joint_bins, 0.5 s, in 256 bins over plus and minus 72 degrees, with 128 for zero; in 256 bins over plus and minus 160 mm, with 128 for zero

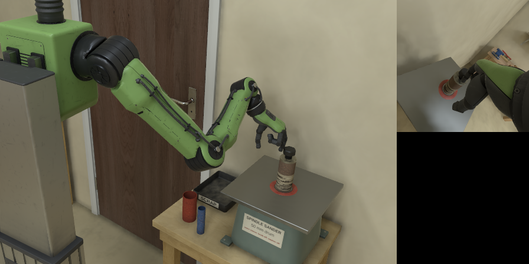R joints 18 36 97 -104 69, 492 -462 385, 0 -1 -100, 23 -97 1, 40, tips 15 7 125, 18 79 126, 6 44 74, -10 40 66. Torso joints 893. Base. Camera -688 -790 1057, 79 40 -46, 47 -88 4

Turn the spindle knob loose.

136 130 113 133 129 120 128 128 128 125 133 127 128 128 128 128 128 128 128 128 128 128
